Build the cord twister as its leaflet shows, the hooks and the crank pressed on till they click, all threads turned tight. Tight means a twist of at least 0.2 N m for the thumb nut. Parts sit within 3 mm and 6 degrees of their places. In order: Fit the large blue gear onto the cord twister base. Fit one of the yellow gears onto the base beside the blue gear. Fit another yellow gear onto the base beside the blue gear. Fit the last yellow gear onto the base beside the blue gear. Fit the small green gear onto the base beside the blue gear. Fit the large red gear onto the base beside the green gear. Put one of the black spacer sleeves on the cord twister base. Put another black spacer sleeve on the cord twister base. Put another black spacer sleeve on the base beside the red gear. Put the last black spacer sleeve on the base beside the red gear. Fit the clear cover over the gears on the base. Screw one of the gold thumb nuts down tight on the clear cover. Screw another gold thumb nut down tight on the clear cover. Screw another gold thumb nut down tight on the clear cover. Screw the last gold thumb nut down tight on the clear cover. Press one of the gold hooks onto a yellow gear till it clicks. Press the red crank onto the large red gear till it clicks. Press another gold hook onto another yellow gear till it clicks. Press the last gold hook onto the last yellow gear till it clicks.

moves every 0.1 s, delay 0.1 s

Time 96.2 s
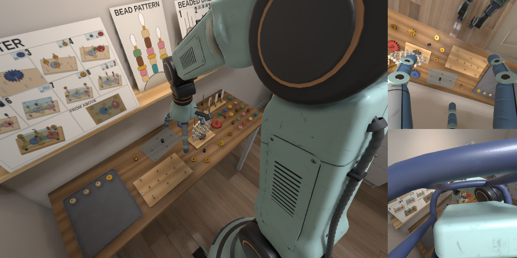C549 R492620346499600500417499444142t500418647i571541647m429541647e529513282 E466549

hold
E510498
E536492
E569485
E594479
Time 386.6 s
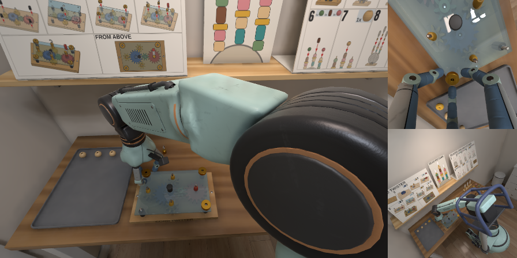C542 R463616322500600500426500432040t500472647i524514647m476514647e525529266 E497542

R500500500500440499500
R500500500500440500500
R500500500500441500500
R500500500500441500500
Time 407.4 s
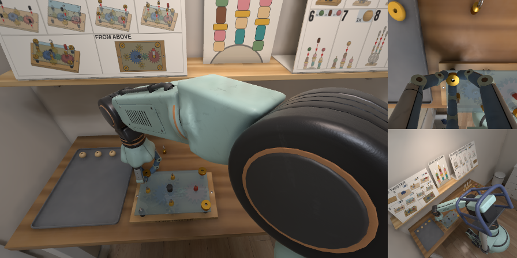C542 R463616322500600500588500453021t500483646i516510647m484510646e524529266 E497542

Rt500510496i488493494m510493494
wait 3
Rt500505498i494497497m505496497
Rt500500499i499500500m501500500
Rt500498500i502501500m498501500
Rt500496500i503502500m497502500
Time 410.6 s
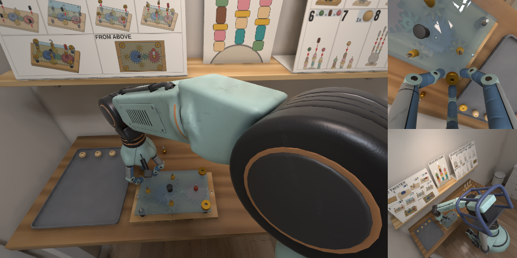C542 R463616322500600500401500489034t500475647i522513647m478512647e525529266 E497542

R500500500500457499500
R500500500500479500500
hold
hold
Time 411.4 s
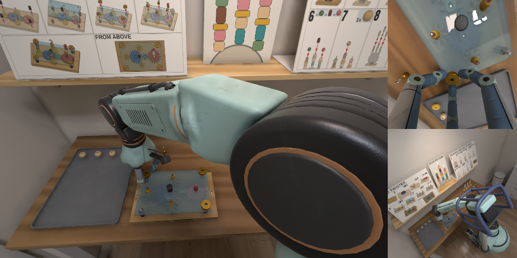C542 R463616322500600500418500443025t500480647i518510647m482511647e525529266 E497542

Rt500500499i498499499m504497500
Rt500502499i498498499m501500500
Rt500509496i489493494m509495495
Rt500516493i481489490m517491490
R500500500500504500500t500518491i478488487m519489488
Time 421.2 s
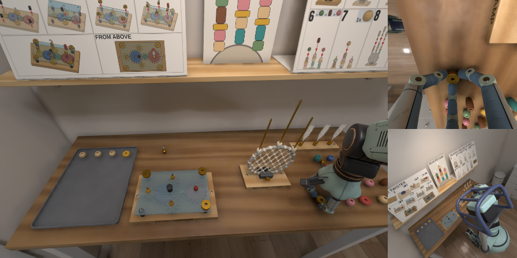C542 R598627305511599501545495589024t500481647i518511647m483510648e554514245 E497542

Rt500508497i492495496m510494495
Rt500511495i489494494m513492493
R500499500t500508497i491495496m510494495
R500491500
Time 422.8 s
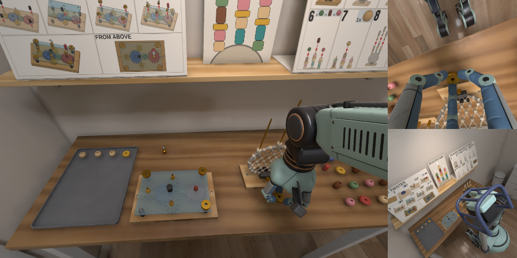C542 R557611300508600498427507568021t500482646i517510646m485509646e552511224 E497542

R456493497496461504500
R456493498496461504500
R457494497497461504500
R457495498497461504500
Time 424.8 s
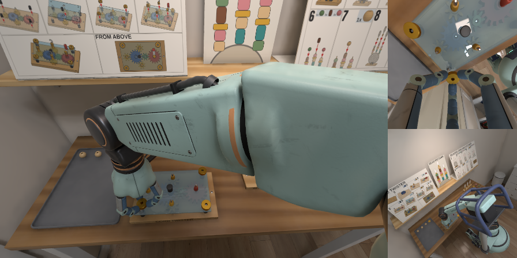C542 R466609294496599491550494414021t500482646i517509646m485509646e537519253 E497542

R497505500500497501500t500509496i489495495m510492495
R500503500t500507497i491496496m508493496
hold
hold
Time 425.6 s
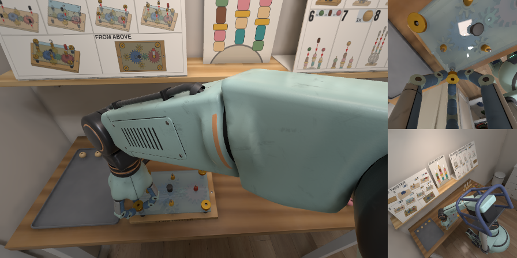C542 R464611294495599491554495416022t500481647i517510646m484508647e535520254 E497542

R500506501499500500500
R500507501
R500507501
R500506500
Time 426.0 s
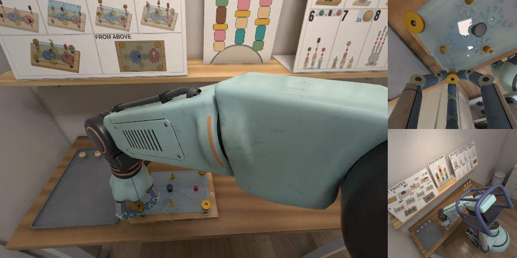C542 R465614294495599490554494416022t500481647i517510646m484508647e534520255 E497542

R500505500
Ri492495496m510494495
R501502500
Rt500509496i491494495m511493494
Rt500510496i489493495m512492494
Rt500511495i488493494m514492493
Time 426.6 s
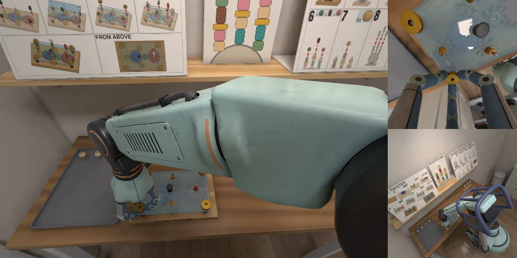C542 R464615294495599490554494416022t500481646i517510646m483509647e534521255 E497542

hold
Rt500508496i491495496m511494495
Rt500503499i497498499m504498499
Rt500499500i501500500m499500500
Rt500497500i503501500m497501500
R500502500t500495500i504502500m496502500
Rt500492500i508505500m492505499
R500500500i505503500m494504499
Rt500497500i503502501m497503500
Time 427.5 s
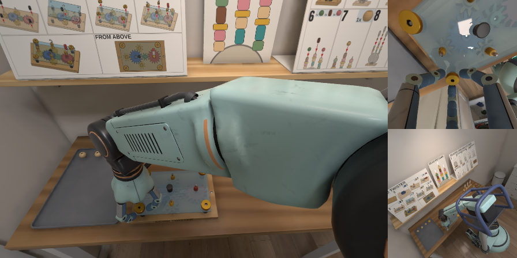C542 R465616294495599490554494416035t500474646i522513646m478512647e534521255 E497542

R500500500501500499500
R500500499506500497500
R499500498510497496500
R499499498508485498500
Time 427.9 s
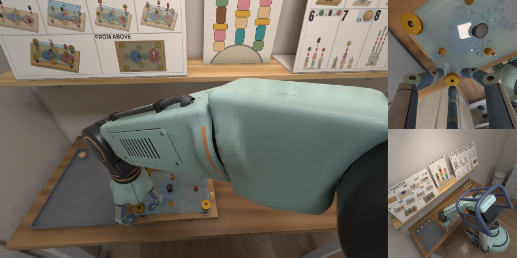C542 R465616294498600496555497416040t500473646i524514647m476514647e533520255 E497542

R499499500503475499500
R500500501500481499500
hold
hold
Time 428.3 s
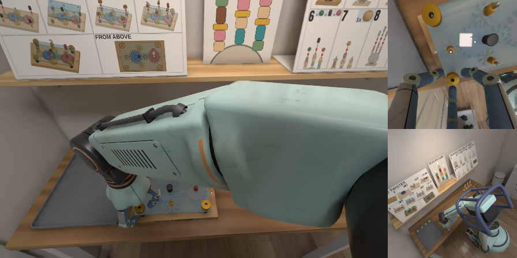C542 R465616294500600500574500433039t500473646i524514647m476514647e533520254 E497542

hold
Rt500505500i495497500m505497500
hold
Rt500505500i495497500m505497500
Rt500505500i495497500m505497500
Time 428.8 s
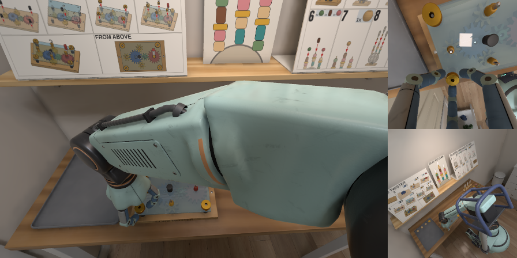C542 R465616294500600500574500433031t500477646i520512647m480512647e533520254 E497542

Rt500505500i495497500m505497500
Rt500505500i495497500m505497500
Rt500501500i498499499m503498499
Rt500505497i492495495m509495495
Rt500510495i486492492m515491492
Rt500513493i483490490m517490489
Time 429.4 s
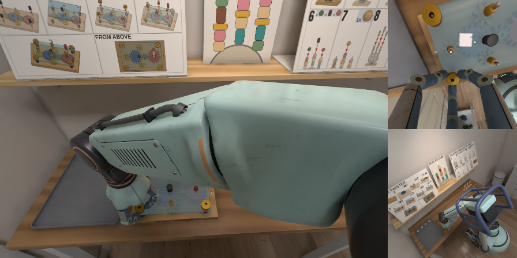C542 R465616294500600500574500433022t500481646i517509647m484510647e533520254 E497542

R500500500500513501500t500512494i483491491m517490490
R500500500500537501500
R500499500500554500500m516490491
R500499500500558500500
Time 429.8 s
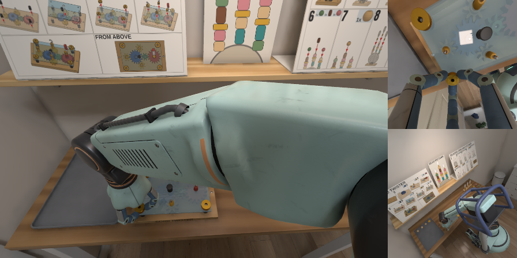C542 R465616294500600500546500411021t500482646i516509646m485510646e533520254 E497542

R500500500500560500500
R500500500500559500500
R500499500500561500500
R500499500500560500500
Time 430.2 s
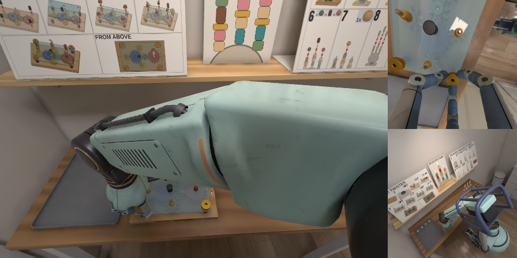C542 R465616294500600500470500405021t500482646i516509646m485510646e533520254 E497542

R500500500500560500500
R500500500500559501500
R500499500501559501500
R500499500500559500500
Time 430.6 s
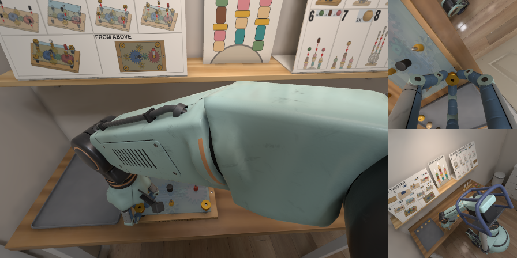C542 R465616294500600500406500465021t500482646i516509646m485509646e533520254 E497542

R500500500500559500500
R500500500500560500500
R500499500500560501500
R500500500500560501500
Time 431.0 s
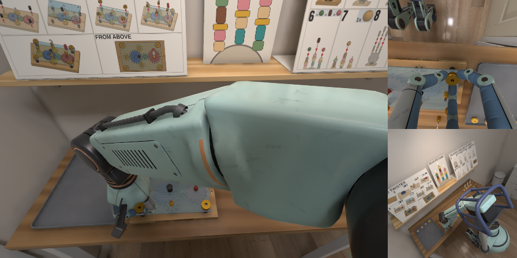C542 R465616294500600500420500560021t500482646i516509646m484509646e533520254 E497542

R500500500500559500500
R500499500500560500500
R500499500500561500500i483493491m515490491
R500500500500560500500
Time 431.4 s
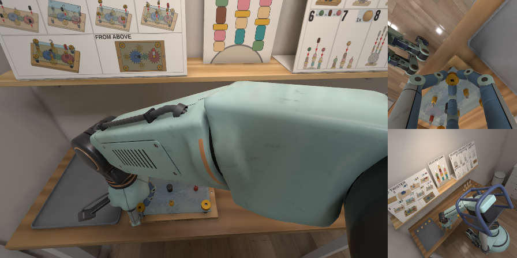C542 R465616294500600500485500599021t500481646i516509646m484509646e533520254 E497542

R500500500500559500500
R500499500501559501500
R500499500501560501500
R500500500500559500500
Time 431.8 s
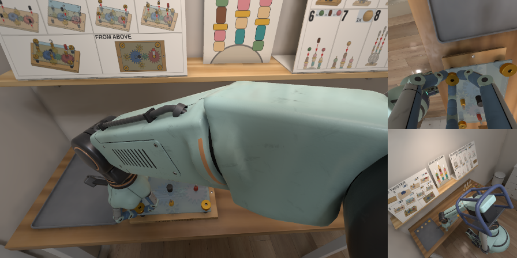C542 R465616294500600500569500573021t500482646i516509646m484509646e533520254 E497542

R500500500500560500500
R500499500500559500500
R500499500500546500500
R500500500500523500500i484491492m517490491
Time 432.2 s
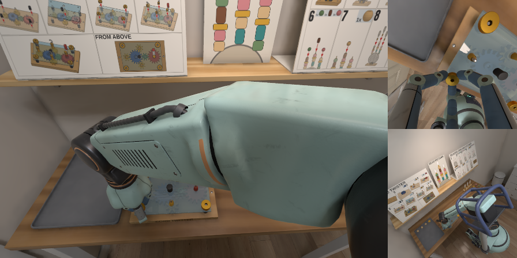C542 R465616294500600500600500492021t500482646i515509646m484509647e533520254 E497542

hold
R500499500
hold
hold
Rt500509496i488493494m513493493
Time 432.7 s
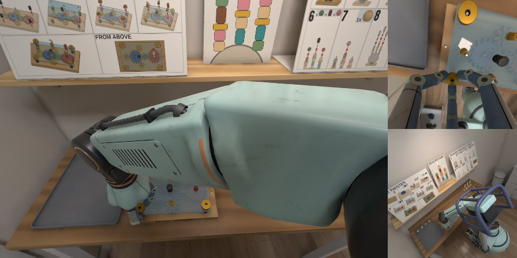C542 R465616294500600500596500472021t500482646i516509646m484509647e533520254 E497542

Rt500503499i496498498m504498498
Rt500499500i501501500m499500500
Rt500497500i503502500m497501500
Rt500495500i504502500m496502500
hold
Rt500498500i503502500m497502500
Rt500499500i502501500
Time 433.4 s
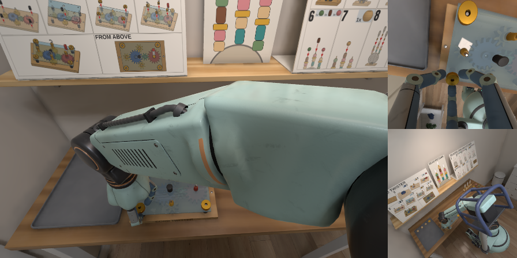C542 R465616294500600500596500472030t500477646i520512647m480511647e533520254 E497542

R500500500500496500500
R500500500500475500500
R500500500500453500500
R500500500500442500500t500499501
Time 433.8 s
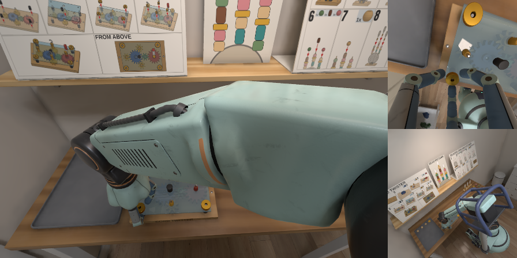C542 R465616294500600500599500488034t500476646i521513647m478512647e533520254 E497542

R500500500500441500500
R500500500500440500500t500499500
R500500500500441500500
R500500500500440499500
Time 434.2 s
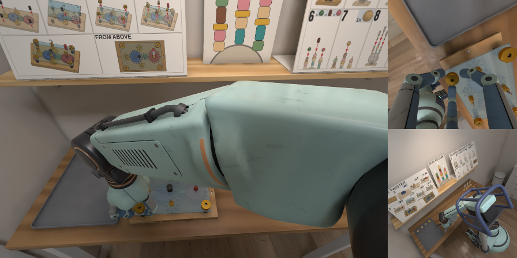C542 R465616294500600500565500576034t500475647i521513647m478512647e534520254 E497542

R500500500500440499500
R500501500500440500500
R500500500500441500500
R500500500500440499500
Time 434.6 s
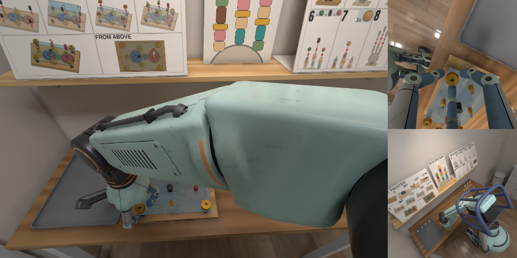C542 R465616294500600500481500598035t500474646i521513647m478512647e534520254 E497542

R500500500500440499500
R500500500499441500500
R500500500499440500500
R500500500500441499500
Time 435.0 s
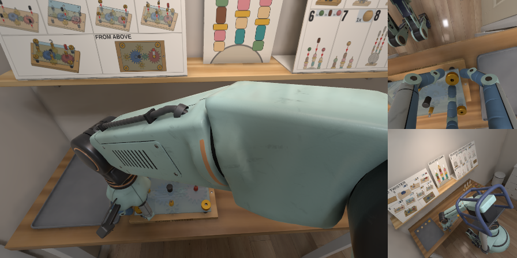C542 R465616294500600500417500556035t500474646i521513647m478512647e534520254 E497542

R500500500500441499500
R500500500500440500500
R500500500500441500500
R500500500500439500500
